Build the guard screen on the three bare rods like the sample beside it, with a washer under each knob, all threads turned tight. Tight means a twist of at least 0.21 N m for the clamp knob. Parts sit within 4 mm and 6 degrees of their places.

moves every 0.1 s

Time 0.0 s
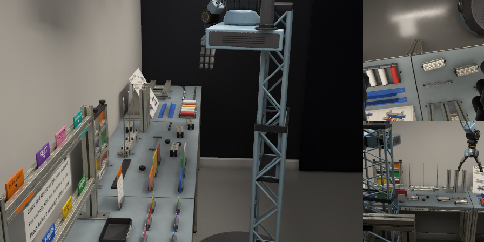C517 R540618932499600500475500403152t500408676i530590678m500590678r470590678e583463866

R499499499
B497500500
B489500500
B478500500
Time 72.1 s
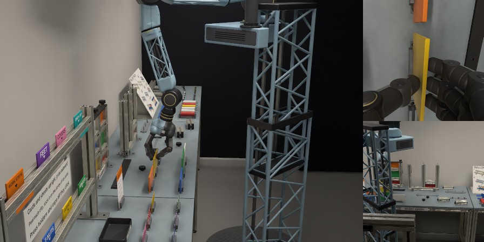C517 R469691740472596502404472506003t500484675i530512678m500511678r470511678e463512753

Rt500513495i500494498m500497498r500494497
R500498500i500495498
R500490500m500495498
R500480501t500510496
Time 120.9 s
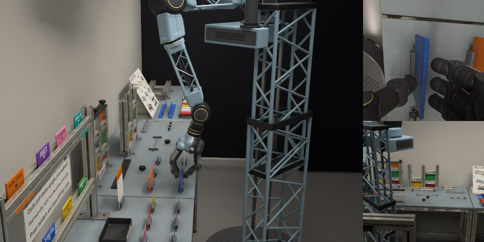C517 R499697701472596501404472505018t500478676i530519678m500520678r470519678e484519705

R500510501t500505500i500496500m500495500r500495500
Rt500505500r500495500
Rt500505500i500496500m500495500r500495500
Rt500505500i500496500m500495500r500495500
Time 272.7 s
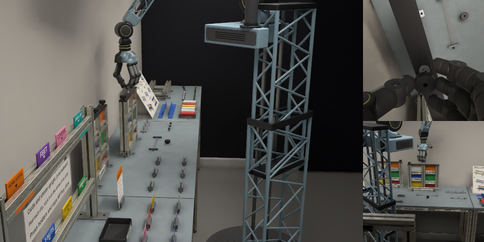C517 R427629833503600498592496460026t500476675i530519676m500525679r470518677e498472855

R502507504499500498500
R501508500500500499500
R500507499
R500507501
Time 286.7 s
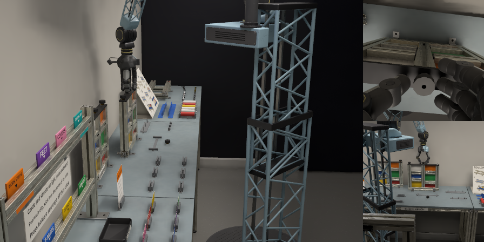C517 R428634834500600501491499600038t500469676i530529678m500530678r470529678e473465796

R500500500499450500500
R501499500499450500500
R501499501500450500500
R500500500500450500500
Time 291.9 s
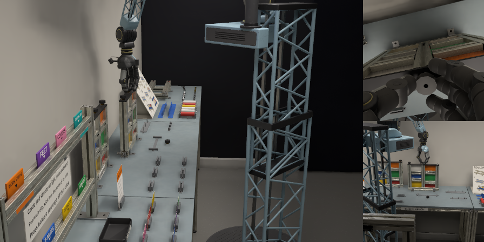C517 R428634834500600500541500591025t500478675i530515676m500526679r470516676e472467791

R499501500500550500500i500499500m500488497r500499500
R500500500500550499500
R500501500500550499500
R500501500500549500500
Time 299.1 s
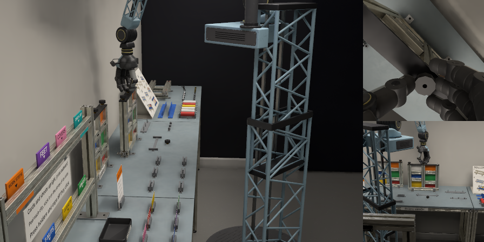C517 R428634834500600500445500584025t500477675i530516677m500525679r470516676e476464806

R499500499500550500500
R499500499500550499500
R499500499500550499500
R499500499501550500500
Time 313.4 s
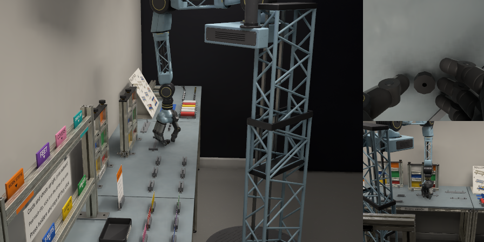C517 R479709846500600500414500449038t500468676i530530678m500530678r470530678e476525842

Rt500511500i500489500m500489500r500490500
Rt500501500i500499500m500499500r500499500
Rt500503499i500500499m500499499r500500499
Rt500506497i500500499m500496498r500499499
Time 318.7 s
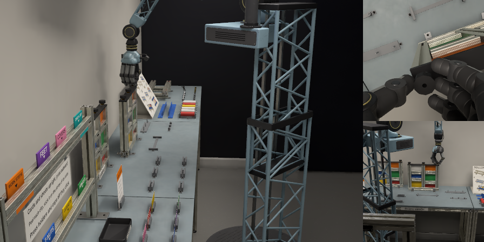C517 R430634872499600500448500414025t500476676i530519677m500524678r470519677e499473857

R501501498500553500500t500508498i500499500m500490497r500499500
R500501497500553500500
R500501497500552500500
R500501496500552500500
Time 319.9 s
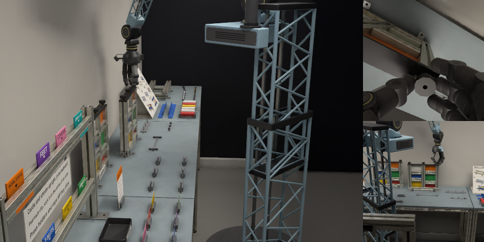C517 R430634871500600500472500596025t500477676i530518677m500525678r470518677e481470829

R497501497500553500500
R497501497500552500500
R497501497500552500500
R497501498500552500500t500505498m500487497
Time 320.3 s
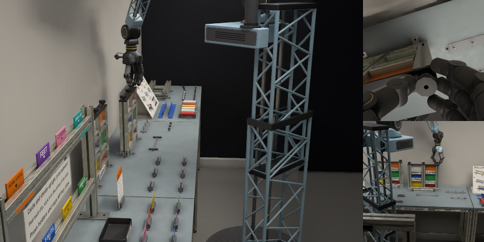C517 R430634871500600501547500588025t500478676i530518677m500527678r470518677e476473819

R498501498499552500500m500488497
R498501498500551500500t500504498e487513475
R498501498500550500500m500488497
R498501497500549500500m500487496
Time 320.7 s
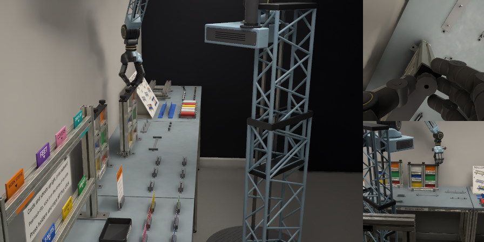C517 R429634872500600501595500532025t500478675i530518677m500527678r470518677e471477809

R498501497500547500500t500503499m500489498
R498501497500539500500t500501500m500496499
R498501497500529500500t500500501m500501500
R499501497499516501500t500499500i500501500r500501500
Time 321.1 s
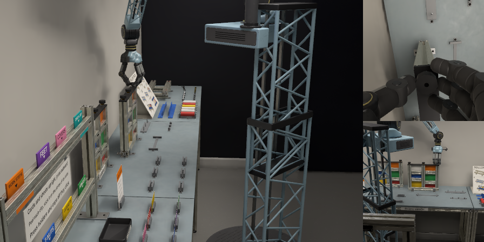C517 R429635871500600500597500476027t500478676i530518677m500528679r470518677e468482802

R500500499500506501500i500502500r500502500
Rt500498500m500500499
R500500500500500500500t500497500i500503500m500502500r500503500
Rt500492500i500507501m500506500r500508501
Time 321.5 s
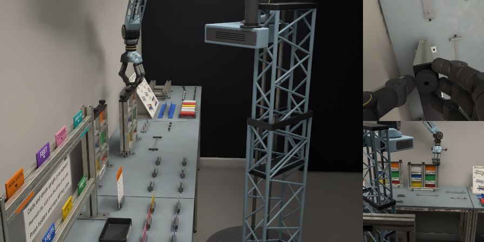C517 R429635871500600500596500471030t500476676i530520677m500530678r470520677e468481802

Ri500508501m500505500r500508501
Rt500494500m500503500r500507501
Ri500504501m500499500
R501500500500490500500m500498500
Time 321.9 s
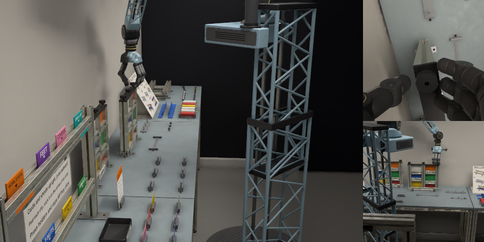C517 R429635871500600500596500471041t500469676i530528678m500534678r470528678e468481802

R501500501500472500500m500497499
R502499502500458500500i500501500m500497500r500501500e506491515
R502499501500453500500
R502500501500452500500m500498500
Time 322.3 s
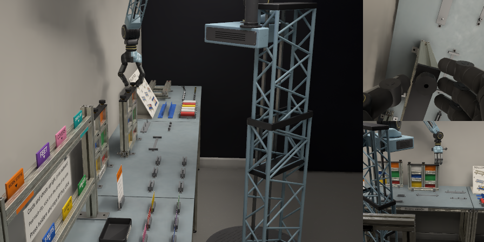C517 R430635871500600500597500524039t500469676i530529678m500531678r470529678e470478808

R501500501499451500500
R502499502499450500500
R501499501500449500500
R500499500500449501500
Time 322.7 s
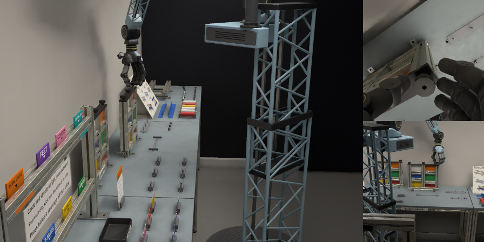C517 R430635872500600500555499583038t500469676i530529678m500530678r470529678e475474817

R500500499499450500500
R501500501499450500500
R500500501500450500500
R500499500500450500500
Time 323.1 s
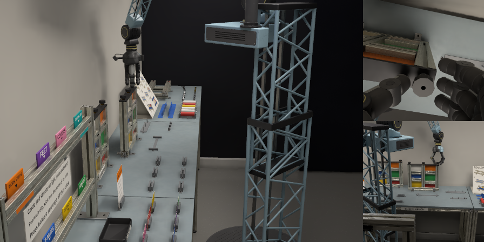C517 R430635872500600500483500599038t500469676i530529678m500530678r470529678e479471827

R500499499499450500500
R501500500499450500500
R501500501499450500500
R500500500499450500500
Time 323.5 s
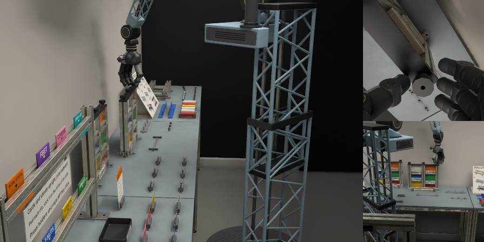C517 R430635872500600500420500560038t500469676i530529678m500530678r470529678e485470836

R500500500500450500500
R501500500500449500500
R501500501499449500500
R500500501499450500500
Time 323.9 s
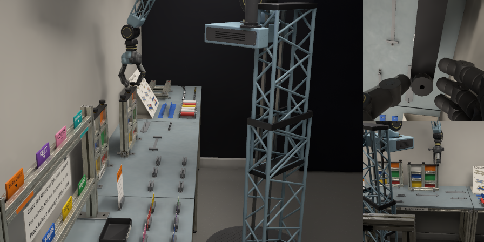C517 R430634871500600500401500489038t500469676i530529678m500530678r470529678e490470845

R500500500499450500500
R500499499500450500500
R501499500500450500500
R501500500499450500500
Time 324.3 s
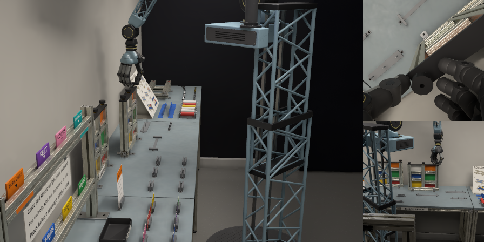C517 R430634871500600500435500424038t500469676i530529678m500530678r470529678e496472854

R501500501499450500500
R500500501500450500500
R500500500500450500500
R500500499499450500500
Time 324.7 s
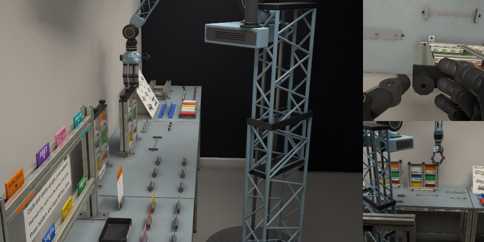C517 R430634871500600500504500400038t500469676i530529678m500530678r470529678e503476863

R501500500499451500500
R501500501500454500500t500502500i500498500m500498500r500499500
R499500501500465500500t500505500i500494500m500494500r500495500
R498500501500478500500t500509500i500491500m500491500r500492500
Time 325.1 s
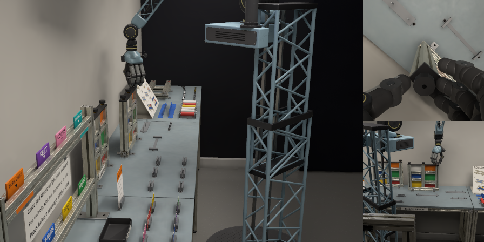C517 R430634871500600500564500423034t500470676i530527678m500528678r470528678e508480870

R499500501500490500500t500510500i500494500m500490500r500490500
Rt500501499i500501500m500500499r500502500
Rt500501498i500502499m500498498r500503499
Rt500504497i500500499m500496498r500502499
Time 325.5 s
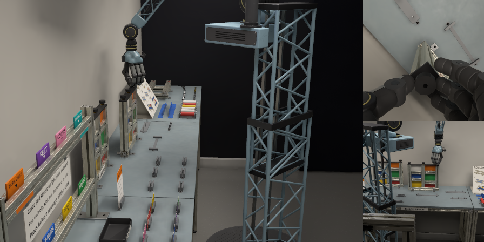C517 R429634871500600500571500430028t500475675i530524678m500527678r470524678e509481871

R500500501500505500500t500505498i500498499
R500500501500522500500t500506498i500496499m500493498r500496499
R501500500500539501500r500497500
R501500499500546501500m500492498
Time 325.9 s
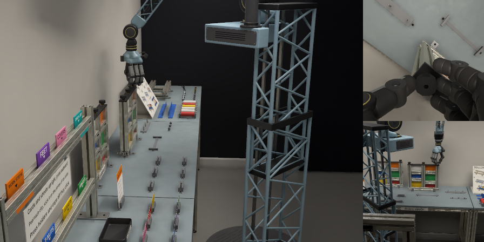C517 R430634872500600500547500412026t500478674i530521677m500527678r470522677e506479868

R500500500500548500500r500498500
R500500499500549500500t500505499i500499500
R500500499500550500500m500492498
R501500499500550500500i500499500
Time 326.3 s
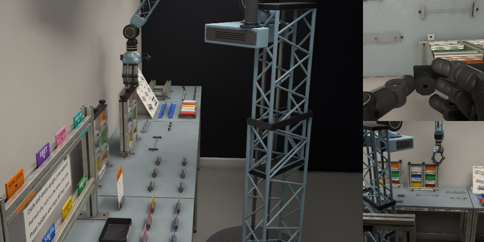C517 R430634872500600500476500403025t500477674i530519677m500526678r470520677e501474860

R501500499501550500500t500506499
R500500498501550500500i500499500
R500500498500550500500r500499500
R500500498500550500500t500507498i500499500m500492499
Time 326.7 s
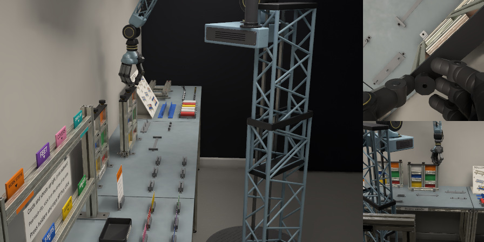C517 R430634872500600500416500445025t500477675i530519676m500525678r470520677e495471851

R500500498500550500500
R499500498500551500500i500499500m500492498r500499500
R499501498500551500500t500508498
R499501498500550500500
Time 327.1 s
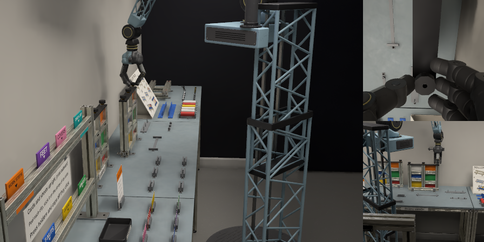C517 R431634872500600500402500517025t500477675i530518676m500525679r470519677e489470842

R498500498500550500500m500492498
R498501498500550500500
R498501498500550500500
R498501498500550500500
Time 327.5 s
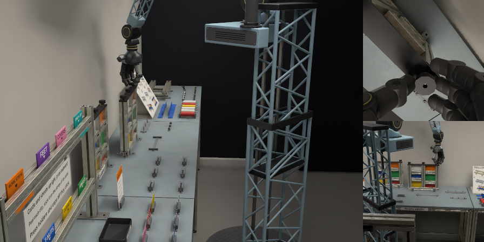C517 R431634871500600500440500580025t500478675i530518676m500526679r470519677e483470833

R498501499500550500500
R497501499500550500500
R497501499500550499500
R498501499500550499500i500499500m500490497r500499500
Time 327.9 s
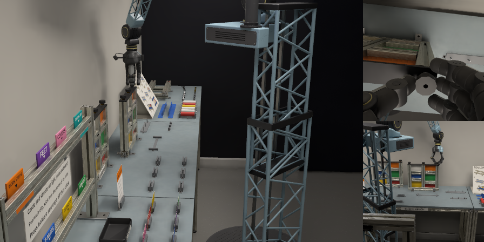C517 R430634871500600500510500600025t500478675i530517676m500526679r470519677e478471824

R498501500501550500500
R498501500501550500500
R498501500500550500500
R499501500500550500500
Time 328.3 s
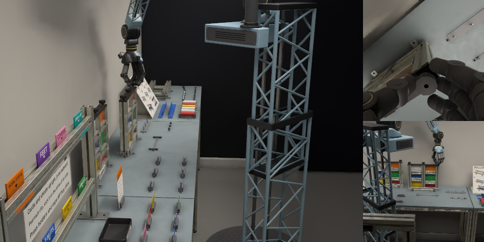C517 R430634871500600500575500566025t500479675i530517676m500527679r470518677e473475814

R499501501500550500500
R499501500500549499500i500499500m500488497e489514476
R500501500500548499500t500505498m500489497
R500501500500540500500t500502499m500495499
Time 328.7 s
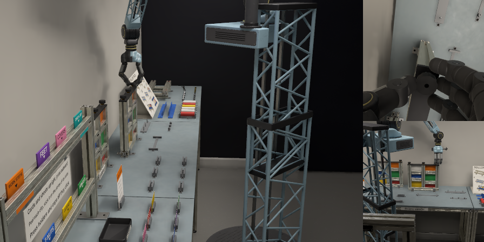C517 R429634872500600500600500499025t500479675i530516676m500527679r470518677e469480805

R500501500500530500500t500499500i500501500m500501500
R501501499500517500500r500501500
Rt500499500i500502500r500502500
Rt500499500i500502500m500501500
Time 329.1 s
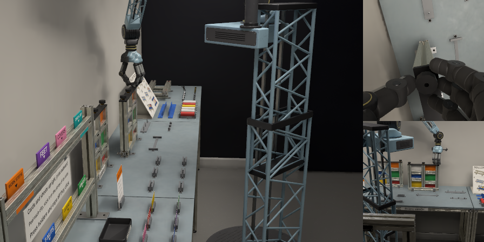C517 R429635872500600500595500470028t500478675i530517676m500529679r470518677e468482802

Rt500497500i500503500m500502500r500503500
Rt500492500i500508500m500505499r500507500
Rt500491500i500509501m500504499r500508501
Ri500508501m500501499r500507501
